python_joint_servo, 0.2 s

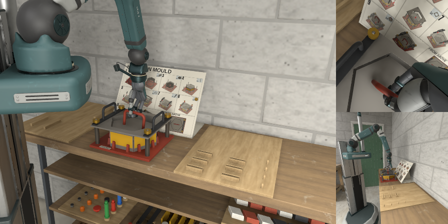R joints -54 51 108 21 9, 291 348 132, -43 -43 -80, 56 56 -61, 0, tips 14 46 121, 21 52 125, 3 48 125. Torso joints 868. Base. Camera 187 -750 553, 21 91 -35, 98 -22 3
arm.servo_j([-0.937, 0.891, 1.888, 0.366, 0.151])
arm.gripper.move(0.000)
arm.move_thumb(0.014, 0.046, 0.121)
arm.move_index(0.021, 0.052, 0.125)
arm.move_middle(0.003, 0.048, 0.125)
torso.move(0.868)
base.move(0.000, 0.000, 0.000)

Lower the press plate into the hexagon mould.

arm.servo_j([-0.938, 0.927, 1.879, 0.329, 0.152])
arm.move_thumb(0.020, 0.073, 0.105)
arm.move_index(0.019, 0.027, 0.112)
arm.move_middle(0.006, 0.036, 0.118)
